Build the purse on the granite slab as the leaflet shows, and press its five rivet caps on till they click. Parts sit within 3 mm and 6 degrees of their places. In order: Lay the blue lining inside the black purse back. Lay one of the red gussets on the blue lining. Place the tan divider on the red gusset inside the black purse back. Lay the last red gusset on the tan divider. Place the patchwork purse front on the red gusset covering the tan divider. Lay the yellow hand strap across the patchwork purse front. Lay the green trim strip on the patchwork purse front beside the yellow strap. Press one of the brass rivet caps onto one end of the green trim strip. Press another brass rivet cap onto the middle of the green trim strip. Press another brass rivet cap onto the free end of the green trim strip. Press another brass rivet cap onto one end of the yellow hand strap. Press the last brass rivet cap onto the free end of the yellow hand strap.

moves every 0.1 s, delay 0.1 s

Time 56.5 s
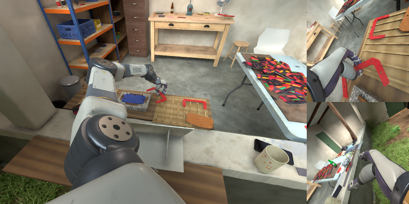C541 R634582213529530591595501469096t515488623i521606624m504606625r487607622l472604602e547623138 L507642438500600500420500440017t515470624i523439626m507437624r490458556l478458551e450562363 E562541

L443493504500470500500
L442495504500469500500
L443497504500470500500
L447499505500472500500
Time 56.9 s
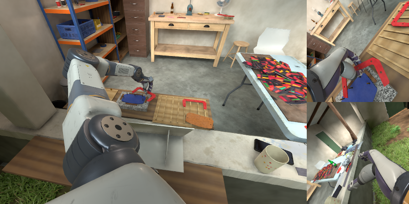C541 R634582213529530591595501469096t515488623i521606624m504606625r487607622l472604602e547623138 L485639440500600500450500413017t515470624i523439626m507437624r490458556l478458551e437552357 E562541

L454501504500475500500
L466501503500481500500
L479501502499488500500
L489500501499494500500e497500498
